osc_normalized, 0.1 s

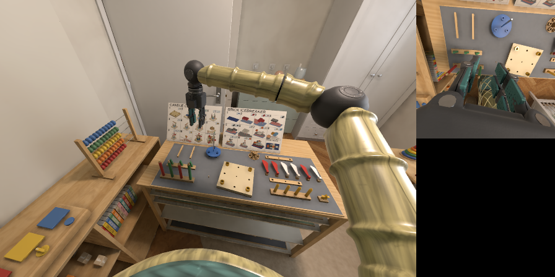R 700 248 345, 0 0 -100, -11 -99 0, 36. Base. Camera 133 24 706, 76 22 -61, 28 -96 0

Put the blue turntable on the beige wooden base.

[0.128, -0.058, -0.059, 0.002, -0.004, -0.011, 0.36, 0.000, 0.000, 0.000]
